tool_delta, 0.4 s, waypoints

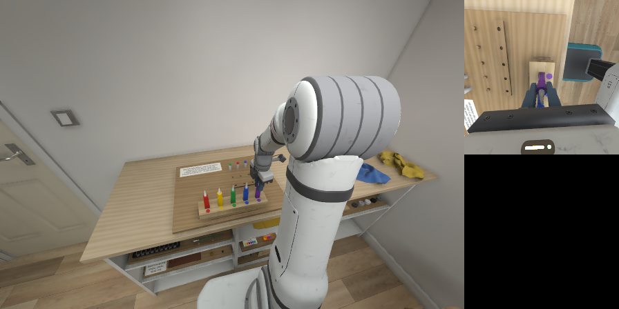R 121 544 463, 1 100 0, 36 0 -93, 20. Base. Camera 679, 0 62 79, 100 0 0

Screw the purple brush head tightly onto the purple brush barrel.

R500499500501500610480 B500500500
